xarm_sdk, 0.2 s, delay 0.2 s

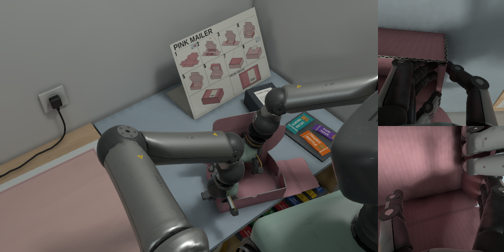R 531 -64 58, 3 31 -95, 4 95 31, 126, tips 0 -76 145, 23 75 147, 0 74 147, -23 74 147. L 479 18 40, 26 -3 -96, 8 100 -1, 7, tips 0 13 144, 23 -12 147, 0 -12 146, -23 -12 146. Base. Camera -78 323 1059, 63 -24 -74, -35 -94 0
right.set_servo_cartesian([531.5, -63.6, 58.4, 162.0, 0.8, 177.4])
right.set_gripper_position(850)
right.move_thumb(0.0, -75.6, 144.8)
right.move_index(23.0, 74.5, 146.6)
right.move_middle(0.0, 73.9, 146.7)
right.move_ring(-23.0, 73.8, 146.8)
left.set_servo_cartesian([478.9, 18.0, 40.1, -179.5, 15.2, 175.6])
left.set_gripper_position(48)
left.move_thumb(0.0, 12.7, 143.6)
left.move_index(23.0, -11.9, 146.5)
left.move_middle(0.0, -12.1, 146.2)
left.move_ring(-23.0, -12.3, 146.3)
base.move(0.0, 0.0, 0.0)

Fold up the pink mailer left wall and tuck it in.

right.set_servo_cartesian([530.4, -64.5, 73.5, 165.2, 0.4, 177.0])
right.set_gripper_position(754)
right.move_thumb(0.0, -59.4, 149.5)
right.move_index(23.0, 64.9, 148.8)
right.move_middle(0.0, 64.9, 148.9)
right.move_ring(-23.0, 64.8, 149.1)
left.set_servo_cartesian([479.8, 17.1, 40.4, -179.0, 15.1, 175.7])
left.set_gripper_position(85)
left.move_thumb(0.0, 16.7, 143.5)
left.move_index(23.0, -16.8, 145.9)
left.move_middle(0.0, -16.6, 145.6)
left.move_ring(-23.0, -16.9, 145.7)
